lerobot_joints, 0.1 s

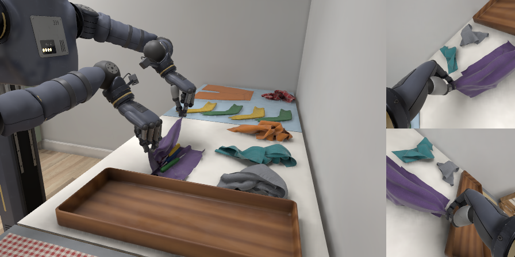R joints 51 36 -72 122 21 -93 78, 481 -98 83, 4 0 -100, 100 -7 4, 0, tips 16 40 123, 17 54 124, 7 45 63, -10 43 56, -22 42 51. L joints 66 45 -80 123 35 -81 73, 503 125 124, 4 0 -100, -100 7 -4, 0, tips 15 -40 126, 16 -52 126, 6 -45 63, -10 -43 56, -22 -42 51. Torso joints 658. Base. Camera 781 -744 401, -25 91 -34, 96 28 4
{"right_j1.pos": 51.0, "right_j2.pos": 36.1, "right_j3.pos": -72.1, "right_j4.pos": 122.3, "right_j5.pos": 21.4, "right_j6.pos": -92.8, "right_j7.pos": 77.8, "right_grip.pos": 0, "right_thumb_x.pos": 15.8, "right_thumb_y.pos": 39.7, "right_thumb_z.pos": 122.9, "right_index_x.pos": 16.7, "right_index_y.pos": 54.2, "right_index_z.pos": 124.0, "right_middle_x.pos": 6.8, "right_middle_y.pos": 45.0, "right_middle_z.pos": 62.9, "right_ring_x.pos": -10.0, "right_ring_y.pos": 43.3, "right_ring_z.pos": 55.6, "right_little_x.pos": -21.8, "right_little_y.pos": 41.9, "right_little_z.pos": 50.8, "left_j1.pos": 66.4, "left_j2.pos": 44.8, "left_j3.pos": -79.7, "left_j4.pos": 122.8, "left_j5.pos": 35.1, "left_j6.pos": -81.4, "left_j7.pos": 73.5, "left_grip.pos": 0, "left_thumb_x.pos": 14.7, "left_thumb_y.pos": -39.8, "left_thumb_z.pos": 125.5, "left_index_x.pos": 16.4, "left_index_y.pos": -52.4, "left_index_z.pos": 125.8, "left_middle_x.pos": 6.2, "left_middle_y.pos": -44.8, "left_middle_z.pos": 62.9, "left_ring_x.pos": -10.4, "left_ring_y.pos": -42.8, "left_ring_z.pos": 55.9, "left_little_x.pos": -22.0, "left_little_y.pos": -42.1, "left_little_z.pos": 51.0, "t1.pos": 658.4, "forward.pos": 0.0, "left.pos": 0.0, "turn_left.pos": 0.0}

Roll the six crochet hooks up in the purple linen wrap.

{"right_j1.pos": 50.0, "right_j2.pos": 36.4, "right_j3.pos": -72.7, "right_j4.pos": 124.0, "right_j5.pos": 20.2, "right_j6.pos": -93.7, "right_j7.pos": 78.7, "right_grip.pos": 0, "right_thumb_x.pos": 16.8, "right_thumb_y.pos": 52.6, "right_thumb_z.pos": 117.9, "right_index_x.pos": 18.7, "right_index_y.pos": 42.0, "right_index_z.pos": 118.9, "right_middle_x.pos": 6.7, "right_middle_y.pos": 45.0, "right_middle_z.pos": 62.9, "right_ring_x.pos": -10.1, "right_ring_y.pos": 43.6, "right_ring_z.pos": 55.4, "right_little_x.pos": -21.4, "right_little_y.pos": 41.9, "right_little_z.pos": 50.9, "left_j1.pos": 65.8, "left_j2.pos": 45.7, "left_j3.pos": -80.9, "left_j4.pos": 125.5, "left_j5.pos": 33.7, "left_j6.pos": -82.2, "left_j7.pos": 75.5, "left_grip.pos": 0, "left_thumb_x.pos": 17.2, "left_thumb_y.pos": -60.8, "left_thumb_z.pos": 117.5, "left_index_x.pos": 20.3, "left_index_y.pos": -31.5, "left_index_z.pos": 117.6, "left_middle_x.pos": 6.2, "left_middle_y.pos": -44.6, "left_middle_z.pos": 62.9, "left_ring_x.pos": -10.2, "left_ring_y.pos": -42.4, "left_ring_z.pos": 55.8, "left_little_x.pos": -21.4, "left_little_y.pos": -41.8, "left_little_z.pos": 51.3, "t1.pos": 659.4, "forward.pos": 0.0, "left.pos": 0.0, "turn_left.pos": 0.0}
